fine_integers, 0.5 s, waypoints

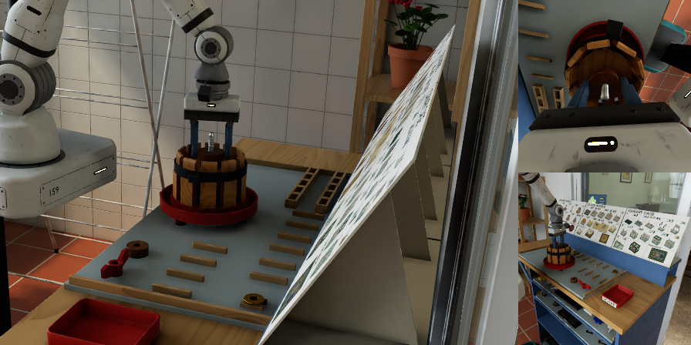R 448 128 157, 1 0 -100, -92 -40 -1, 57. Base. Camera 1111 -1098 604, -39 86 -33, 90 43 6
44774,12766,15665,-26230,17196,-95,5672,0,0,0

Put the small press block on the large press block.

44802,12773,16971,-26174,17238,-75,6750,-18,1,0
